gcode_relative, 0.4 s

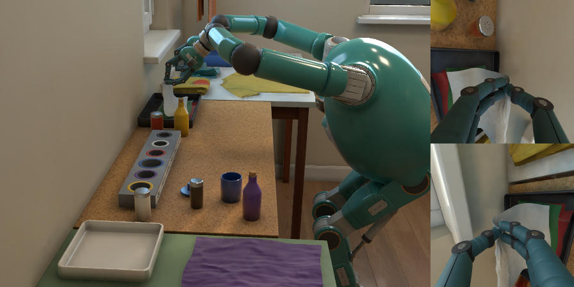R 712 -145 161, 70 5 -71, -71 -5 -70, 0, tips 0 -10 144, 12 2 146, -12 3 145. L 697 62 163, 71 5 -71, 70 5 71, 0, tips 0 11 144, 12 -1 145, -12 -2 146. Base. Camera 260 1877 663, 14 -92 -37, -99 -15 0

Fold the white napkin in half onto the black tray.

T1 G91 G1 X20.8 Y2.0 Z-23.9 A0.0 B0.0 C0.0 S0.1
T2 G91 G1 X20.2 Y1.9 Z-24.2 A0.0 B0.0 C0.0 S0.1
